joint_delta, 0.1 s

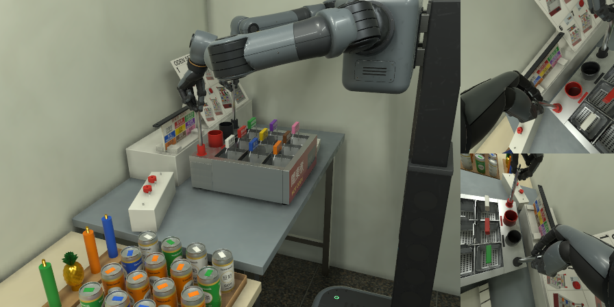R joints 56 67 -59 103 81 -62 2, 591 -208 296, -17 -17 -97, 68 69 -24, 0, tips 15 37 123, 25 59 125, 6 48 121, -13 41 57. L joints 68 50 -73 104 60 -69 55, 596 64 297, -21 7 -97, -93 28 23, 0, tips 16 -39 123, 25 -62 124, 6 -48 122, -13 -42 57. Torso joints 787. Base. Camera -80 1285 741, 39 -83 -40, -91 -40 -5

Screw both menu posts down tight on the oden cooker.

R486510484549359488820499t507531485i498480491m500495497r500501499 L518507503461639575160500t505471486i498519492m500506497r500500500 B500500500
